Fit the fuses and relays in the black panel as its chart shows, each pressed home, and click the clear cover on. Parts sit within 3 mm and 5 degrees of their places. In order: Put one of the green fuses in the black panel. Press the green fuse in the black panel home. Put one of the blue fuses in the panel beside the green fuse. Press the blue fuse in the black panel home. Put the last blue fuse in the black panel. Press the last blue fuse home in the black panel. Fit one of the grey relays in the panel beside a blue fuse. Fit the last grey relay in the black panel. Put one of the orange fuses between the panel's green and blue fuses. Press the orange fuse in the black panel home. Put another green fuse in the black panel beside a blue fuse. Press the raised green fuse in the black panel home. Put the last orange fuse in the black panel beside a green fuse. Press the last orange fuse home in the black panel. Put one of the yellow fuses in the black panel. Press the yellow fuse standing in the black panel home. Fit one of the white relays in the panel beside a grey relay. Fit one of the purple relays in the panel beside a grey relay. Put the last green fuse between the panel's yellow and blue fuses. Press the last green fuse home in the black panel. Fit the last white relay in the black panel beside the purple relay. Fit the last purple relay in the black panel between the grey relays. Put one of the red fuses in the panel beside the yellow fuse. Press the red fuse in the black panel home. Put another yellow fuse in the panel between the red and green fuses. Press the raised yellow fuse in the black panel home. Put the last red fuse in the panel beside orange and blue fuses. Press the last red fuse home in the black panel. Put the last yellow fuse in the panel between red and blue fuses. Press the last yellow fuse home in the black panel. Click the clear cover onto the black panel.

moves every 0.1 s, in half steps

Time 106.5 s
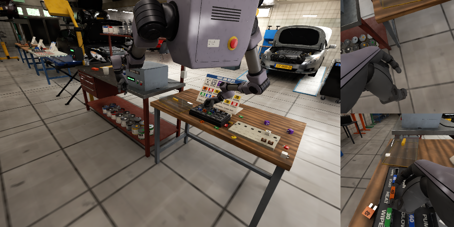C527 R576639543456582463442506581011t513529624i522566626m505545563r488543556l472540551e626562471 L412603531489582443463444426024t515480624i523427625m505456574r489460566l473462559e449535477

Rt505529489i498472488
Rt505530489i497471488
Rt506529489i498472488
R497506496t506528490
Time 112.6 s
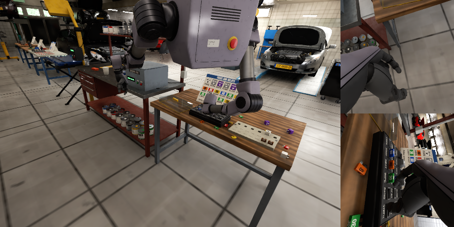C527 R584633516558579520478491597024t515519624i523573625m505543574r489540566l473537560e588567415 L411603531489582443463444426024t515480624i523427625m505456574r489460566l473462559e449535477

R514522446523472469500
R517526442521462472500
R521530437517456474500
R520532445511458482500
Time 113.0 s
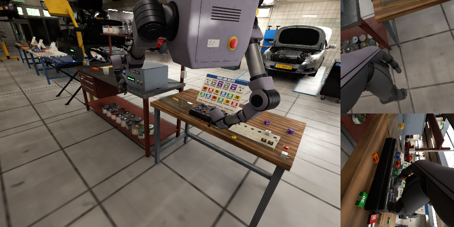C527 R587638505563562548450485585024t515519624i523573625m505543574r489540566l473537560e601561408 L412603531489582443463444426024t515480624i523427625m505456574r489460566l473462559e449535477

R515528462504468489500
R509518482501482496500
hold
hold
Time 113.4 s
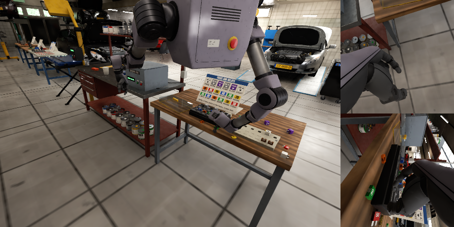C527 R589641502559559556440485579024t515519624i523573625m505543574r489540566l473537560e608558409 L412603531489582443463444426024t515480624i523427625m505456574r489460566l473462559e449535477

hold
R500522500498500498500
R500542500498498498500
R500548500
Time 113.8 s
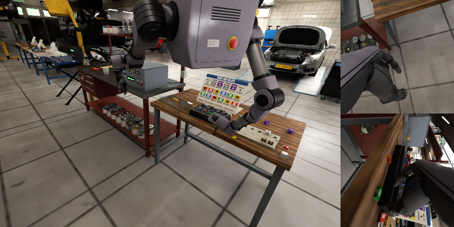C527 R589647502559559556440486578024t515519624i523573625m505543574r489540566l473537560e607560411 L412603531488582443463444426024t515480624i523427625m505456574r489460566l473462559e449535477

R502542498
R500534498
R498524500
R500518500
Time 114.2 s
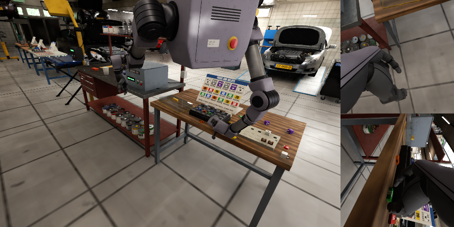C527 R589653502559559556440486578024t515519624i523573625m505543574r489540566l473537560e606564416 L412603531488582443463444426024t515480624i523427625m505456574r489460566l473462559e449535477

R500514500
R500508500
hold
Rt502501500
hold
Rt502502500i500499500
Rt502505500i500495500
Rt502509500i499492500
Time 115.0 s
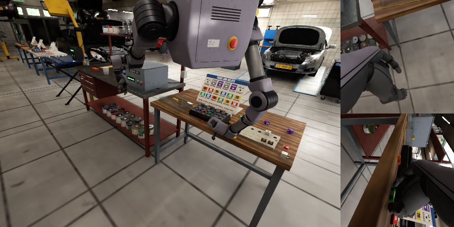C527 R589654502559559556440486578022t513520624i523573626m505543574r489540566l473537560e605564417 L412603531489582443463444426024t515480624i523427625m505456574r489460566l473462559e449535477

R502506500i499492500
Rt502510498i499489497m500500499r500500499l500500499
Rt502520494i498478493m500500497r500500497l500500497
Rt503526490i498471488
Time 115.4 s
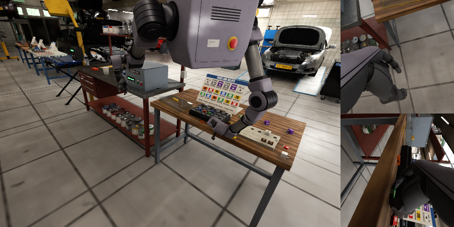C527 R588654502558559556440485578011t515529623i522568625m505543573r489540565l473537558e605565417 L412603531489582443463444426024t515480624i523427625m505456574r489460566l473462559e449535477

Rt503524491i498472489m500500497r500500497l500500497
R503504495m500500497r500500497l500500498
R503498495t506522492m500500497l500500498
R503490495m500500497r500500497l500500498
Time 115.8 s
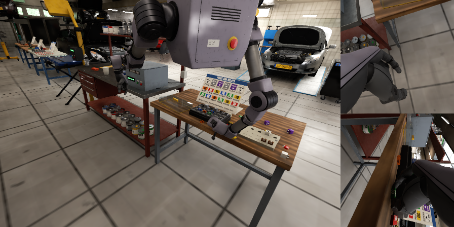C527 R589654502558559556440486578009t512530623i522566625m505543569r489540561l473537555e605564417 L412603531489582443463444426024t515480624i523427625m505456574r489460566l473462559e449535477

R502478498t507521493i498477491m500500497l500501498
R500464502t506513497i499485496m500500497r500501497l500501498
R501434504500502500500t505509498i499489497m500500497r500501497l500501498
R506408511502506500500t505511497i499487496m500500497l500501498
